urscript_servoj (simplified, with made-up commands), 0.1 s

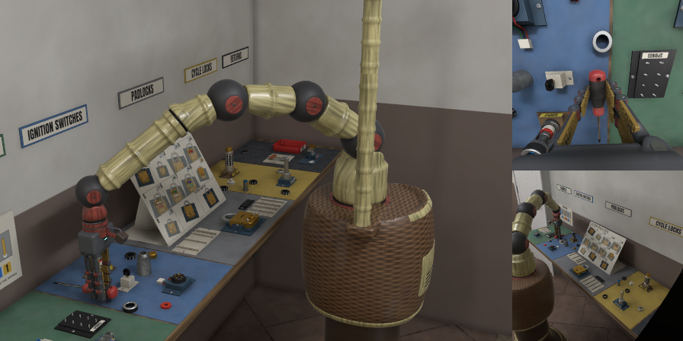R joints -46 56 17 51 0 56 44, 571 566 36, 0 -1 -100, -5 100 -1, 32. Torso joints 256. Base. Camera -412 1736 892, 39 -86 -34, -91 -41 0
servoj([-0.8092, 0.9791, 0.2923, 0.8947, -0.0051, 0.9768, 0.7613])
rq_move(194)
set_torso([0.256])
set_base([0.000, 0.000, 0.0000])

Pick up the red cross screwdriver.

servoj([-0.8085, 0.9244, 0.2825, 0.9183, -0.0060, 1.0190, 0.7610])
rq_move(255)
